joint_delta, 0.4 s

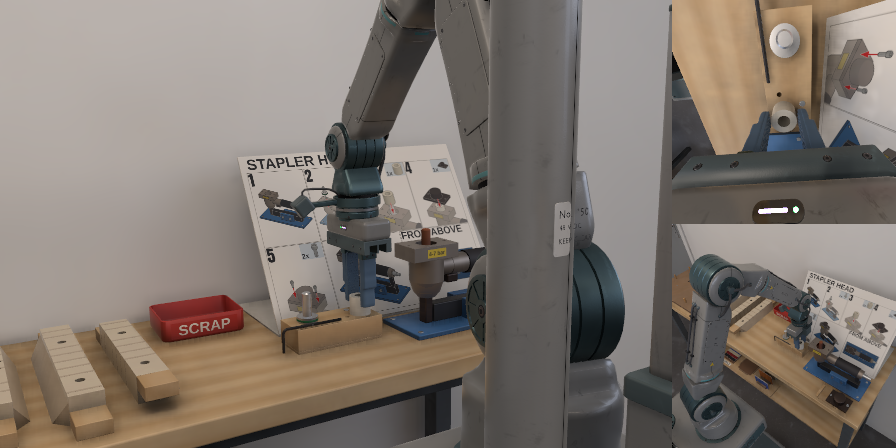R joints 12 19 6 117 -3 45 85, 485 -56 64, -1 -1 -100, 100 1 -1, 34. Torso joints 416. Camera -392 457 355, 87 -47 -18, -48 -88 -3

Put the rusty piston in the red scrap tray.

R500491500496502513498509
